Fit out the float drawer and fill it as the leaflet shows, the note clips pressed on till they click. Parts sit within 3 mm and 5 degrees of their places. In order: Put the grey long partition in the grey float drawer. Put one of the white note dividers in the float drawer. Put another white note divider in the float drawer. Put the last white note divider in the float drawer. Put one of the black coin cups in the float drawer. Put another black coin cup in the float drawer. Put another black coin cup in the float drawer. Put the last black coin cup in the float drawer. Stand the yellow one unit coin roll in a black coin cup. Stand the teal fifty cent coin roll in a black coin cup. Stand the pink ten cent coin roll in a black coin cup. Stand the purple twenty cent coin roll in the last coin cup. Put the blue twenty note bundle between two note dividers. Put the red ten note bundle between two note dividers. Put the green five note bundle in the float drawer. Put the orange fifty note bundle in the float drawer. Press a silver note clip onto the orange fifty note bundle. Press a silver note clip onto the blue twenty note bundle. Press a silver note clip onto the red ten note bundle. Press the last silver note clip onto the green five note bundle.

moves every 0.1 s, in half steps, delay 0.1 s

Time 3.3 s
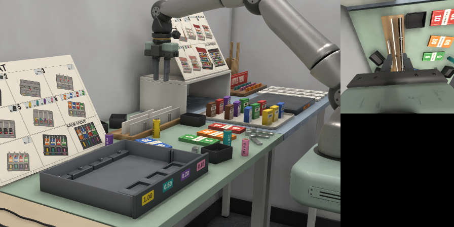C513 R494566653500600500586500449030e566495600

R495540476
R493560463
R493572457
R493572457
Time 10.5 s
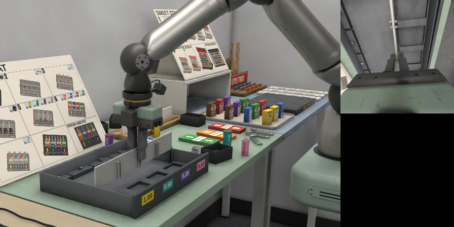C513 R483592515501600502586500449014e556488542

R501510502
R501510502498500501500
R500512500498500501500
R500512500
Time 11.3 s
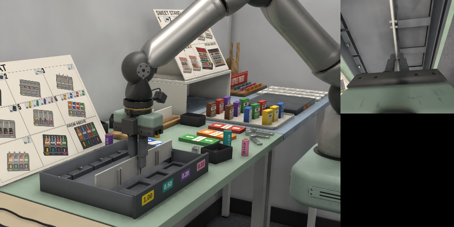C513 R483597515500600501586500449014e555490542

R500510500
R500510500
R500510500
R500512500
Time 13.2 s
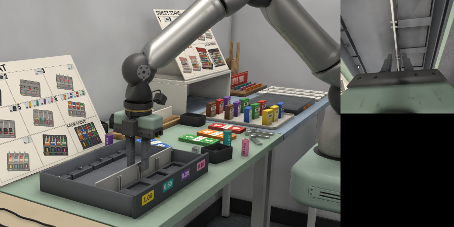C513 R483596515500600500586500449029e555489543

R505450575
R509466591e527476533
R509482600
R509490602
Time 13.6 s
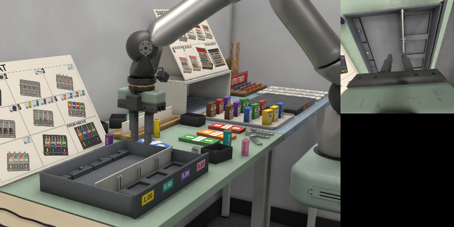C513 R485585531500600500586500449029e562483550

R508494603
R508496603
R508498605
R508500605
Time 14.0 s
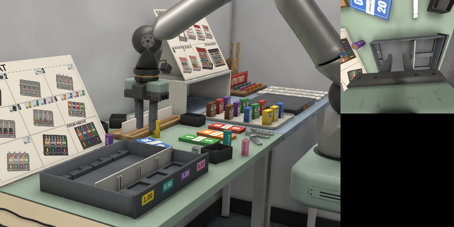C513 R486583554500600500586500449029e565480559

R508500603
R508500603
R508500605
R508500603500500500491
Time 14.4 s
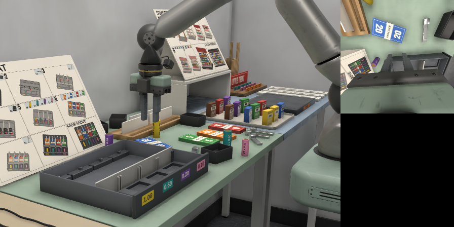C513 R488583577500600500586500449029e567481568

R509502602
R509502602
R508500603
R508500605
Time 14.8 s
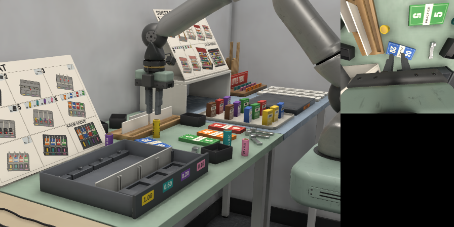C513 R490583600500600500586500450020e567483578

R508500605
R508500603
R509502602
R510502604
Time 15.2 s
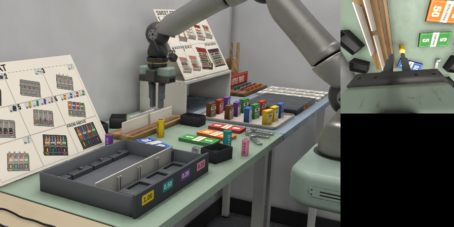C513 R492583624500600500586500450020e566488588

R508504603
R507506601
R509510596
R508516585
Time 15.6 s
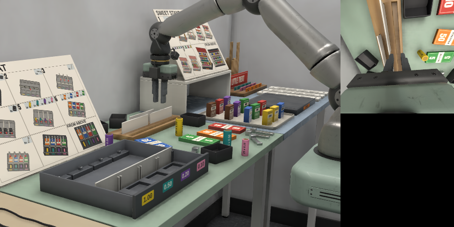C513 R494584647501600500586499450020e565496600

R504520558
R502520532
R500510513
hold
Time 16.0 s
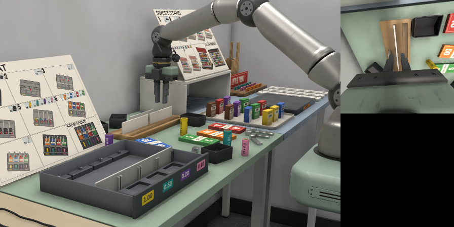C513 R495587660500600499586499450020e563505607

R500500500
hold
R500504500
R500522500
R502540499
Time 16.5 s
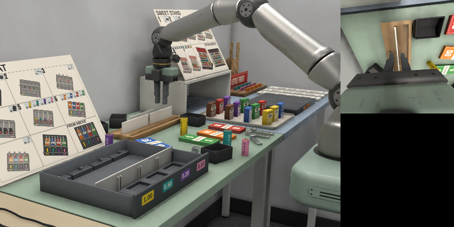C513 R495588661500600500586500450020e563505607

R502544499
R500538500
R500524500
R500512500
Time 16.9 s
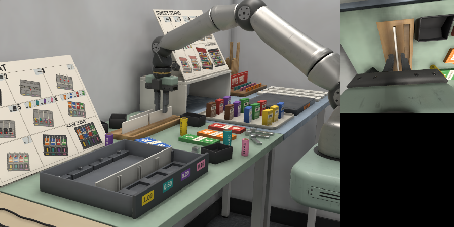C513 R495597661500600500586500450020e562508609

hold
hold
R500498500501500502480
hold
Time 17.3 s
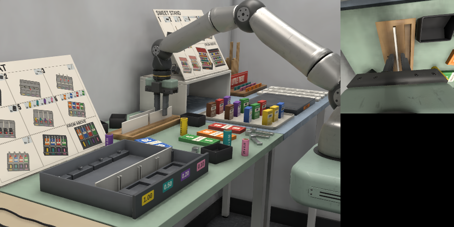C513 R495599661500600500586500450020e562509609

hold
hold
hold
hold
R500488500
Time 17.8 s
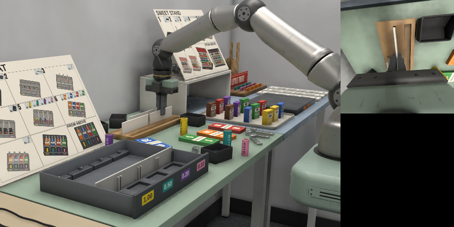C513 R495599661500600500586500450003e562508609

R502474499
R500464500
R502458499500504500500
R514440491499514498500
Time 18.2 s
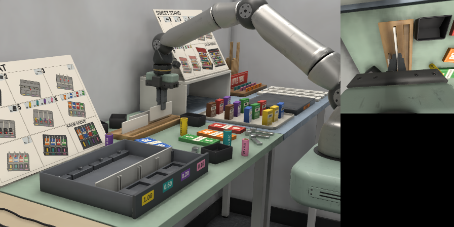C513 R495593661500600500586501449003e563506608

R525430479499526498500
R531452449500534500500e523434451
R528482420500536500500
R510496402500536500500
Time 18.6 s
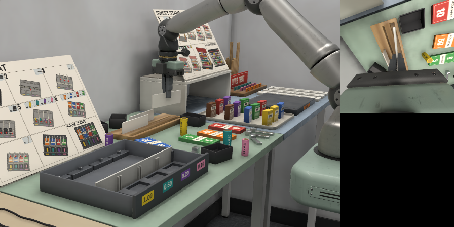C513 R501581653500600500573501432003e567495601

R492500397499536498500
R482500393497536499500
R478500395498536501500
R477500398500536500500
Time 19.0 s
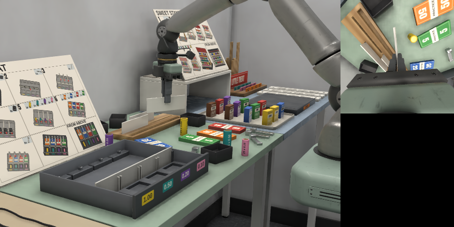C513 R499581629499600500551500414003e569485588

R475500397499536498500
R475500397499536498500
R475500397500536500500
R472498396500536500500
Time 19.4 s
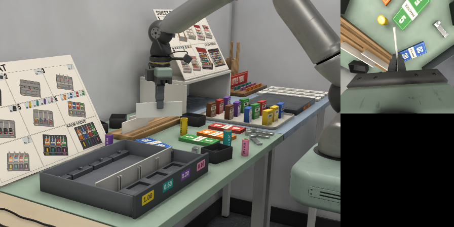C513 R493581606500600500525500403003e568482576

R472498396498536501500
R473502398498536501500
R473500398500536500500
R473500398500536500500
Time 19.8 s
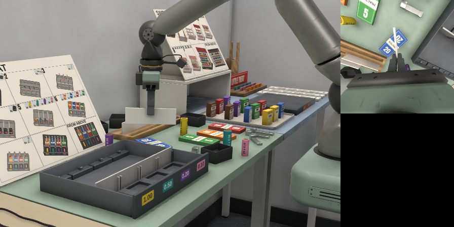C513 R487581583500600500497500400003e566481565

R473502398498536501500
R473504398498536501500
R473504398499536498500
R475508403500534500500
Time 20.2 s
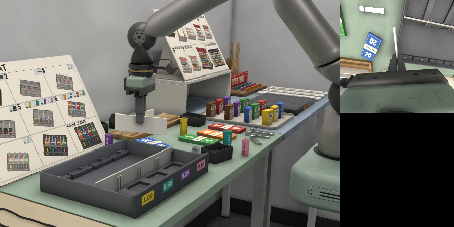C513 R481582560500600500470500405003e563482554

R479514415500530500500
R484516439498522501500
R490516465498514501500
R497510484500508500500
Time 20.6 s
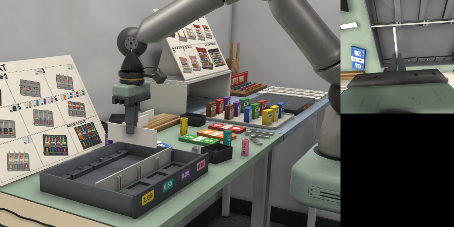C513 R477584544500600500452500412003e559486545

hold
R500500500
hold
hold
R500504500
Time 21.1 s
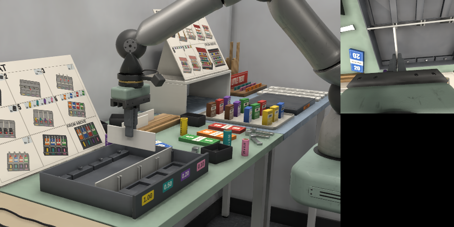C513 R477585542500600500449500414003e558486544

R500508500
R500510500
R500512500
R500512500
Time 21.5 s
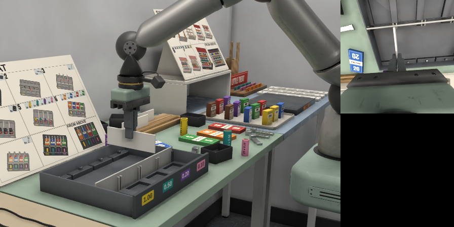C513 R477587542500600500449500414003e557487544

R500510500
R500510500
R500512500
R500512500
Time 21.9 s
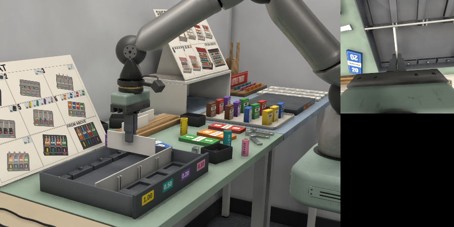C513 R477589542500600500449500414003e556488544

R500510500e498504492
R500510500
R500510500
R500510500
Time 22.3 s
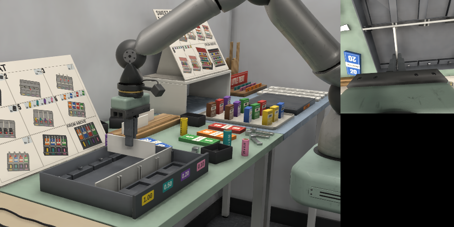C513 R477592542500600500449500414003e556489543

R500512500
R500512500
R500510500
R500510500
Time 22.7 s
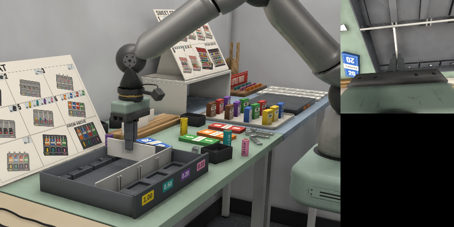C513 R477595542500600500449500414003e555490542

R500510500
R500510500
R500512500
R500512500
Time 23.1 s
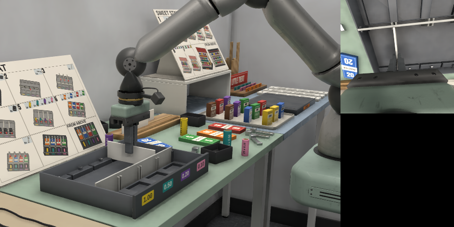C513 R477597542500600500449500414003e554491542

R500512500
R500508500
hold
R500500500
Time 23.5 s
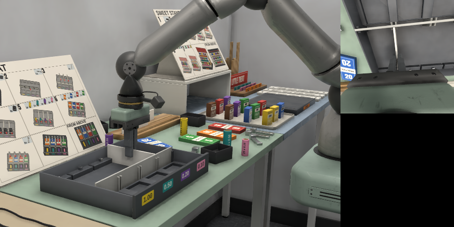C513 R477599542500600500449500414003e553491542

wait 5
R500500500500500500521
hold
hold
hold
hold
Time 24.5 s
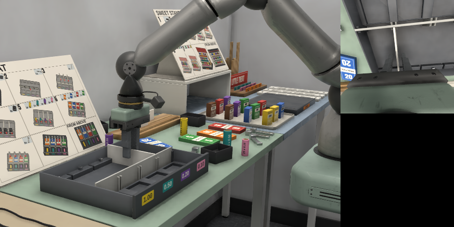C513 R477599542500600500449500414024e553491542

hold
R500476500
R500450504500502500500
R501442524500514500500
R500448547500526500500
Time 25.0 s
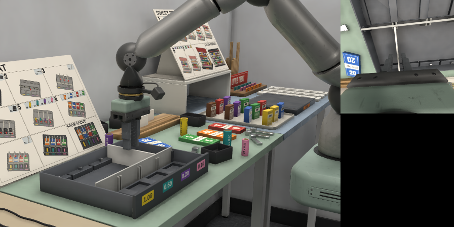C513 R477592543500600500447500415024e555489543

R501462566500534500500
R503476579500536500500
R502486586500536500500
R502490586500536500500
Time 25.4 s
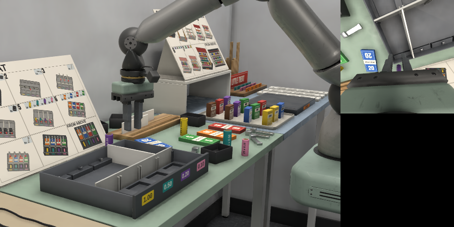C513 R477584559500600500427500432024e558486547

R502494588500536500500
R502498588500536500500
R502498588500536500500
R502500586500536500500
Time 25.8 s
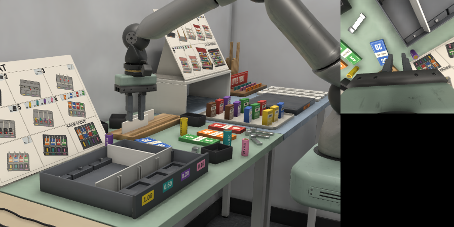C513 R477583578500600500411500455024e557487553

R501500589500536500500
R502500588500536500496
R502500588500536500500
R502500586500534500500
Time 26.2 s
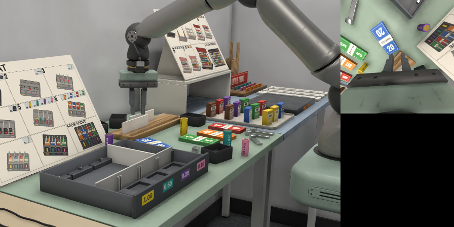C513 R478583598500600500402500482020e554490561

R502502588500534500500
R501502589500536500500
R502502588500536500500
R502502588500536500500
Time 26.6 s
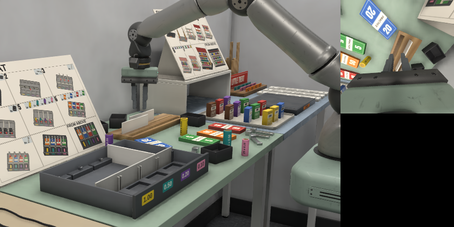C513 R478583618500600500400500509020e550496569

R502504588500536500500
R502508586500536500500
R501512580503534501500
R501514571503530501500
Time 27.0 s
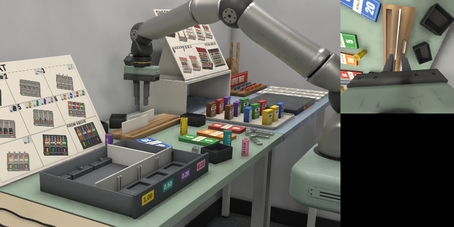C513 R478584637500600500407500537020e547504580

R501516548500522500500
R501518530500514500500
R500510513
R499504503501502502500
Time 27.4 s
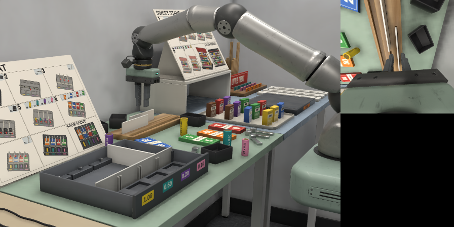C513 R479588647500600500414500550020e545512587

hold
R499500498500500500500
hold
hold
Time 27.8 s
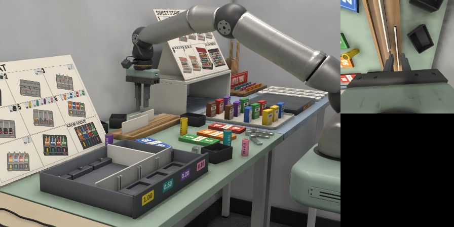C513 R478588647500600500414500551020e545512587

R500520500
R500542500
R500548500
R500536500
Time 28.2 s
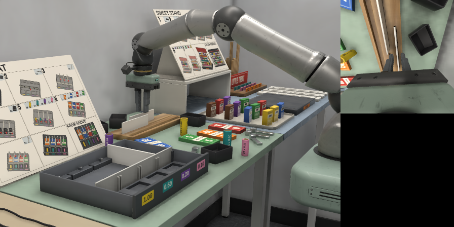C513 R479594647500600500414500551020e544514588

R500522500
R500512500
R500504500
hold
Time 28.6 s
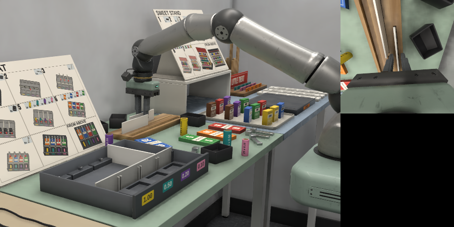C513 R479598647500600500414500551020e543516588

R500500500500500500480
hold
hold
hold
